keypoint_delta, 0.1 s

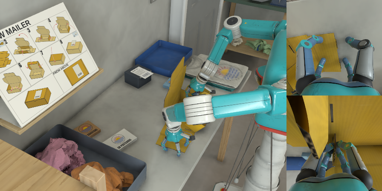R 258 1027 1399, -37 92 15, -88 -29 -38, 0, tips 0 -5 123, 9 0 122, 0 7 122, -8 0 122. L 158 1049 1040, 15 98 10, 19 7 -98, 75, tips 0 44 123, 44 0 123, 0 -45 123, -43 0 123. Base. Camera 1868, 1 59 81, 100 -1 0

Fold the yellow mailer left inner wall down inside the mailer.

R499511500503502499503503499t500523482i470500475m500469473r531499475 L500504501502499501502499501t500500500i500500500r498500501 B500500500
